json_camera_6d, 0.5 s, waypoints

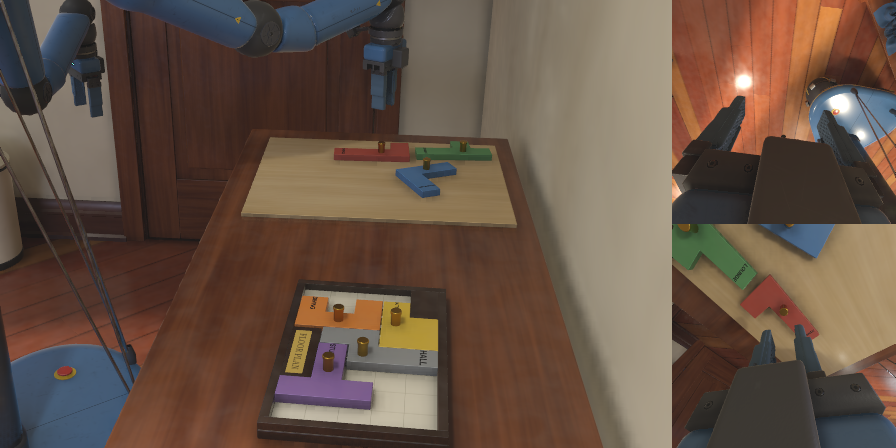R 97 -253 1783, -2 90 44, -53 36 -77, 28. L -599 -285 2098, -2 90 44, 58 36 -73, 94. Base. Camera 1424, 2 -90 -44
{"right": {"position": [0.097, -0.253, 1.783], "rotation": [0.848, 0.244, -0.470, -0.529, 0.363, -0.767], "gripper": 0.028}, "left": {"position": [-0.599, -0.285, 2.098], "rotation": [0.811, -0.244, 0.531, 0.584, 0.362, -0.726], "gripper": 0.094}, "base": [0.000, 0.000, 0.000]}

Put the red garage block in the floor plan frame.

{"right": {"position": [0.096, -0.193, 1.811], "rotation": [0.848, 0.244, -0.470, -0.529, 0.363, -0.767], "gripper": 0.028}, "left": {"position": [-0.600, -0.229, 2.125], "rotation": [0.811, -0.244, 0.531, 0.584, 0.363, -0.726], "gripper": 0.094}, "base": [0.000, 0.000, 0.000]}
